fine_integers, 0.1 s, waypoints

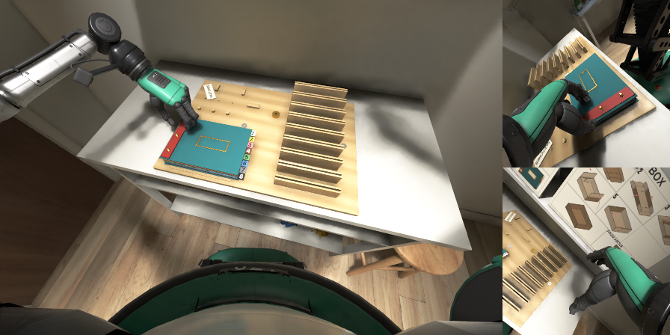R 413 -268 413, 0 0 -100, 100 0 0, 96, tips 15 -12 123, 21 106 124, 4 106 125, -13 107 122, -28 104 102. L 479 209 72, -6 -1 -100, 28 96 -2, 38, tips 15 -20 124, 24 -73 125, 6 -74 125, -10 -40 64, -21 -39 59. Base. Head 1 52. Camera 131 2 446, 49 1 -87, 2 -100 0
41264,-26799,41252,-22208,-22204,33,9600,1496,-1204,12306,2111,10565,12424,396,10633,12532,-1254,10668,12163,-2814,10436,10223,47910,20910,7190,-4356,-30557,239,3808,1504,-2008,12423,2368,-7270,12497,644,-7361,12511,-1010,-4002,6416,-2129,-3897,5897,0,0,0,242,9153

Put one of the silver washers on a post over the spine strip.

41297,-26814,41269,-22212,-22210,5,9600,1492,-1200,12307,2112,10562,12425,393,10631,12533,-1256,10666,12164,-2816,10434,10224,47873,20919,8209,-4360,-30540,235,3901,1489,-2024,12423,2365,-7278,12494,645,-7439,12545,-1011,-4004,6485,-2158,-3951,5900,-9,1,3,356,8971
